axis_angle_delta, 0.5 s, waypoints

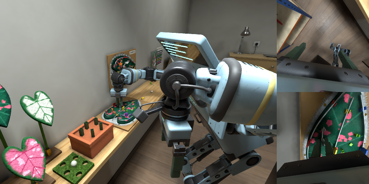R 600 -223 869, -1 -8 -100, -99 13 0, 14. L 406 439 1081, 0 0 -100, 0 -100 0, 110. Base. Camera 502 732 1390, -4 -91 -41, -100 4 0

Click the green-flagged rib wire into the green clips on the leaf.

right position: -2.5 -1.7 3.9; rotation: -0.08 -0.31 0.95 1.1; gripper: 2.2
left position: 0.0 0.0 0.0
base: 0.0 0.0 0.0
